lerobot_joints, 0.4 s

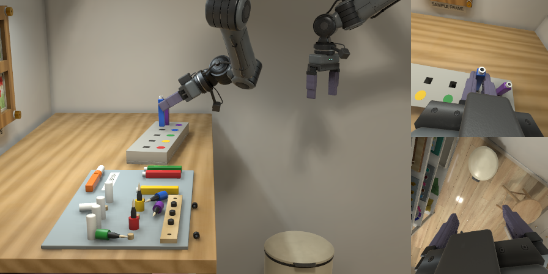R joints -58 12 -4 122 -8 -64 29, 80 -251 140, 0 0 -100, -17 -99 0, 94. L joints 8 0 -73 53 79 -41 42, 407 121 114, 71 47 -52, 55 -83 0, 16. Torso joints 696. Base. Camera -761 1309 437, 63 -74 -25, -76 -65 0
{"right_j1.pos": -57.6, "right_j2.pos": 12.1, "right_j3.pos": -3.6, "right_j4.pos": 122.3, "right_j5.pos": -7.9, "right_j6.pos": -63.5, "right_j7.pos": 29.1, "right_grip.pos": 100, "left_j1.pos": 8.0, "left_j2.pos": -0.3, "left_j3.pos": -73.4, "left_j4.pos": 53.2, "left_j5.pos": 78.7, "left_j6.pos": -41.0, "left_j7.pos": 41.9, "left_grip.pos": 17, "t1.pos": 696.1, "forward.pos": 0.0, "left.pos": 0.0, "turn_left.pos": 0.0}

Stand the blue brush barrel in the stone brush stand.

{"right_j1.pos": -57.7, "right_j2.pos": 12.0, "right_j3.pos": -3.4, "right_j4.pos": 122.3, "right_j5.pos": -8.2, "right_j6.pos": -63.5, "right_j7.pos": 29.2, "right_grip.pos": 100, "left_j1.pos": 8.1, "left_j2.pos": -1.6, "left_j3.pos": -73.8, "left_j4.pos": 50.0, "left_j5.pos": 78.6, "left_j6.pos": -39.3, "left_j7.pos": 43.5, "left_grip.pos": 12, "t1.pos": 696.1, "forward.pos": 0.0, "left.pos": 0.0, "turn_left.pos": 0.0}
